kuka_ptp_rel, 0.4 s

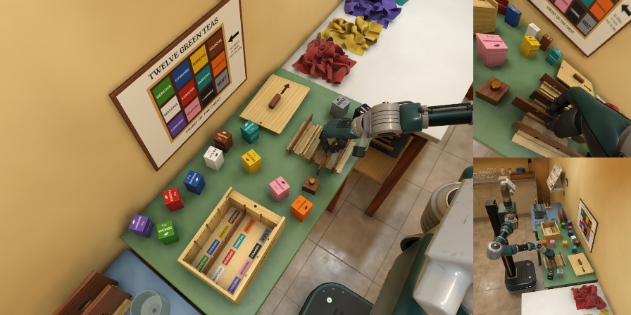R joints 80 111 -102 132 55 -39 37, 352 -378 42, 1 0 -100, 100 0 1, 1, tips 15 39 124, 24 54 126, 7 55 126, -10 40 63, -21 39 57. Torso joints 626. Base. Camera 220 189 887, 36 -39 -85, -82 -57 -9

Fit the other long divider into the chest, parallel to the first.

PTP_REL {A1 -0.11, A2 0.93, A3 2.86, A4 0.83, A5 3.24, A6 -1.70, A7 -1.94}
GRIP(0.0)
SET_middle({middle_x -0.7, middle_y -1.0, middle_z -0.1})
SET_ring({ring_x -0.9, ring_y 0.9, ring_z -1.1})
SET_little({little_x -0.4, little_y 1.0, little_z -0.9})
